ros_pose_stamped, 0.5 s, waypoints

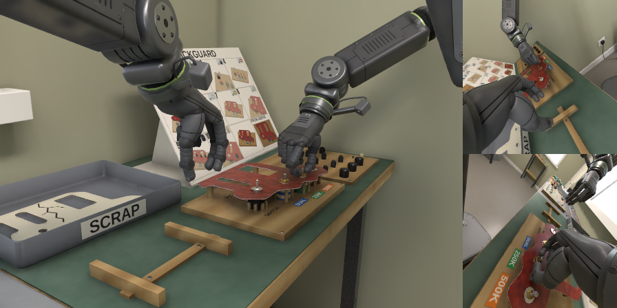R 445 -77 30, -1 5 -100, -21 98 5, 6, tips 14 26 90, 15 52 90, 6 36 58, -8 33 53, -18 33 48. L 383 177 108, 0 0 -100, -38 92 0, 40, tips 13 -13 104, 20 -66 105, 6 -65 105, -8 -34 56, -18 -33 50. Base. Camera -68 461 273, 78 -57 -26, -59 -81 1
right_pose: {position: {x: 0.4453, y: -0.0773, z: 0.0304}, orientation: {x: 0.105, y: -0.994, z: -0.026, w: 0.001}}
right_gripper: {position: 0.0058}
right_thumb: {thumb_x: 0.0143, thumb_y: 0.0257, thumb_z: 0.0900}
right_index: {index_x: 0.0151, index_y: 0.0518, index_z: 0.0904}
right_middle: {middle_x: 0.0055, middle_y: 0.0363, middle_z: 0.0579}
right_ring: {ring_x: -0.0084, ring_y: 0.0331, ring_z: 0.0526}
right_little: {little_x: -0.0178, little_y: 0.0329, little_z: 0.0477}
left_pose: {position: {x: 0.3833, y: 0.1774, z: 0.1082}, orientation: {x: 0.194, y: -0.981, z: 0.000, w: 0.002}}
left_gripper: {position: 0.0398}
left_thumb: {thumb_x: 0.0128, thumb_y: -0.0131, thumb_z: 0.1043}
left_index: {index_x: 0.0196, index_y: -0.0657, index_z: 0.1052}
left_middle: {middle_x: 0.0055, middle_y: -0.0653, middle_z: 0.1049}
left_ring: {ring_x: -0.0079, ring_y: -0.0338, ring_z: 0.0556}
left_little: {little_x: -0.0177, little_y: -0.0326, little_z: 0.0500}
base: {forward: 0.0000, left: 0.0000, turn_left: 0.000}

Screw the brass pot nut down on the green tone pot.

right_pose: {position: {x: 0.4442, y: -0.0758, z: 0.0301}, orientation: {x: 0.487, y: -0.873, z: -0.033, w: 0.014}}
right_gripper: {position: 0.0018}
right_thumb: {thumb_x: 0.0152, thumb_y: 0.0294, thumb_z: 0.0890}
right_index: {index_x: 0.0159, index_y: 0.0489, index_z: 0.0897}
right_middle: {middle_x: 0.0055, middle_y: 0.0362, middle_z: 0.0609}
right_ring: {ring_x: -0.0084, ring_y: 0.0343, ring_z: 0.0538}
right_little: {little_x: -0.0170, little_y: 0.0328, little_z: 0.0487}
left_pose: {position: {x: 0.3836, y: 0.1785, z: 0.1078}, orientation: {x: 0.194, y: -0.981, z: 0.000, w: 0.002}}
left_gripper: {position: 0.0394}
left_thumb: {thumb_x: 0.0130, thumb_y: -0.0128, thumb_z: 0.1043}
left_index: {index_x: 0.0196, index_y: -0.0651, index_z: 0.1052}
left_middle: {middle_x: 0.0050, middle_y: -0.0661, middle_z: 0.1049}
left_ring: {ring_x: -0.0087, ring_y: -0.0339, ring_z: 0.0558}
left_little: {little_x: -0.0175, little_y: -0.0326, little_z: 0.0501}
